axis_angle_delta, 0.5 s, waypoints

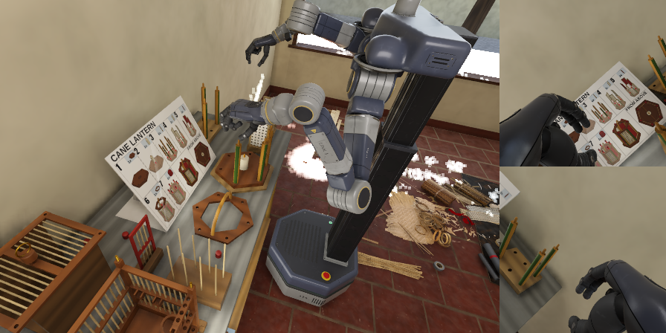R 536 -258 310, 23 8 -97, 92 31 24, 33, tips 15 23 124, 23 71 125, 6 71 125, -10 40 66, -21 39 59. L 411 379 336, 36 -9 -93, -91 19 -37, 32, tips 15 -23 124, 24 -70 125, 6 -70 126, -10 -40 66, -22 -39 60. Base. Camera 226 963 735, 17 -74 -65, -95 -29 9

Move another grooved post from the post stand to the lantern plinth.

right position: 14.8 11.9 -3.2; rotation: -0.31 0.72 0.62 15.3; gripper: 3.3; thumb: 0.0 0.0 0.0; index: 0.0 0.0 0.0; middle: 0.0 0.0 0.0; little: -0.1 0.0 0.0
left position: 0.0 0.0 0.0; gripper: 3.2; thumb: 0.0 0.0 0.0; index: 0.0 0.0 0.0; middle: 0.0 0.0 0.0; little: 0.0 0.0 -0.1
base: 0.0 0.0 0.0
